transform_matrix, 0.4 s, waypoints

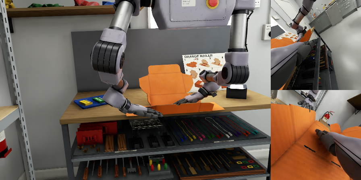R 282 -95 766, -5 23 -97, 7 97 23, 29, tips 56 104 74, 30 143 97, 5 154 102, -20 144 98, -44 122 86. L 96 190 790, 8 -22 -97, -32 92 -23, 29, tips 56 -104 74, 30 -143 97, 5 -154 102, -20 -144 97, -44 -122 85. Base. Camera -893 311 1214, 97 -8 -23, -10 -99 -4
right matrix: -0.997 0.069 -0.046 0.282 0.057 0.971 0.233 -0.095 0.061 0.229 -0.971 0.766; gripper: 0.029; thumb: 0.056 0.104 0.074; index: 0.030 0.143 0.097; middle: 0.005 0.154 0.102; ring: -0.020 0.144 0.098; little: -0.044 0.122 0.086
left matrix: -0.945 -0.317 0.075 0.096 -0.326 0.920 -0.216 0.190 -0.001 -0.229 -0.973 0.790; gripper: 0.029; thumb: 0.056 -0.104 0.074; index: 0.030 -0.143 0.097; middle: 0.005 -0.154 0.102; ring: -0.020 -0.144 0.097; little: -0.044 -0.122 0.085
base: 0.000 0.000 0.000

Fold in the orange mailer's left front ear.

right matrix: -0.994 0.075 -0.078 0.276 0.063 0.987 0.146 -0.102 0.088 0.140 -0.986 0.753; gripper: 0.014; thumb: 0.055 0.105 0.074; middle: 0.005 0.125 0.124; ring: -0.018 0.132 0.109; little: -0.044 0.121 0.086
left matrix: -0.990 -0.136 0.023 0.166 -0.138 0.981 -0.138 0.237 -0.004 -0.139 -0.990 0.792; gripper: 0.030; thumb: 0.055 -0.104 0.074; index: 0.031 -0.143 0.097; middle: 0.005 -0.153 0.102; ring: -0.020 -0.144 0.098; little: -0.045 -0.122 0.086
